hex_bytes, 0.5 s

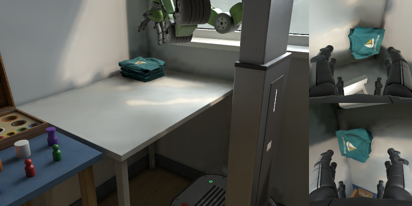R 62 198 1597, -37 92 14, 72 38 -58, 126, tips 18 -74 147, 18 74 147, -18 74 147, -18 -74 147. L -21 196 1496, -22 92 34, -72 -38 59, 126, tips 18 74 147, 18 -74 146, -18 -74 147, -18 74 146. Base. Camera 455, -1 36 93, 100 3 0

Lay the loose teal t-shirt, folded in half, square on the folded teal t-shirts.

7FC81C7CE7F38107FB0008008008008008008008008008008008008007F47D97D2800800800000800800800800800800800800800800800800800800800
